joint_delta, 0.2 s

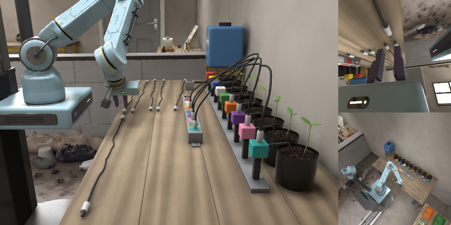R joints -14 51 -59 138 -87 -82 11, 350 -87 65, -1 47 -88, -100 -1 0, 19. Torso joints 495. Base. Camera 529 -1087 359, 0 95 -31, 100 0 -1

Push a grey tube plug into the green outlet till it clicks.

R517542529497543502465500
